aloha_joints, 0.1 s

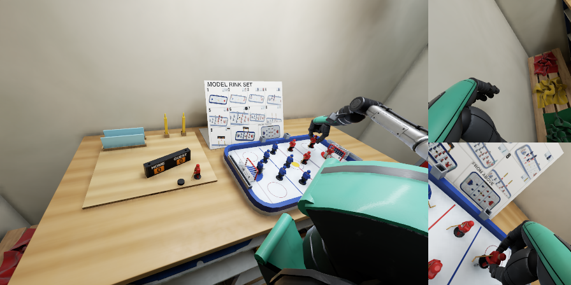R joints 102 121 -89 71 94 -56 -29, 199 -820 101, -7 -15 -99, 89 -45 1, 7, tips 15 33 124, 15 64 125, 7 45 62, -10 43 56, -22 42 51. L joints -35 61 86 127 89 -97 7, 314 462 233, 0 0 -100, -100 0 0, 96, tips 15 12 123, 21 -106 124, 4 -106 125, -13 -107 122, -28 -104 102. Torso joints 230. Base. Head -46 29. Camera 126 -66 439, 54 -63 -56, -71 -70 10
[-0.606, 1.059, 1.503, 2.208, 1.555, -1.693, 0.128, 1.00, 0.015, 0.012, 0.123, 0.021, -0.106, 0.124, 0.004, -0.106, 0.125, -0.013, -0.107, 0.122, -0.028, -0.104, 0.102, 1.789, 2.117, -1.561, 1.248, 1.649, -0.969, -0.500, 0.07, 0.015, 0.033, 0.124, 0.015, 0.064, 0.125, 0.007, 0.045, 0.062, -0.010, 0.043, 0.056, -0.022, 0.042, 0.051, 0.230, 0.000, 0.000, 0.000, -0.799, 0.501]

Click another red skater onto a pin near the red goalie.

[-0.606, 1.059, 1.503, 2.208, 1.554, -1.693, 0.127, 1.00, 0.015, 0.012, 0.123, 0.021, -0.106, 0.124, 0.004, -0.106, 0.125, -0.013, -0.107, 0.122, -0.028, -0.104, 0.102, 1.801, 2.119, -1.603, 1.240, 1.658, -0.935, -0.515, 0.00, 0.017, 0.046, 0.120, 0.017, 0.050, 0.121, 0.007, 0.044, 0.063, -0.010, 0.044, 0.055, -0.022, 0.042, 0.051, 0.230, 0.000, 0.000, 0.000, -0.796, 0.500]
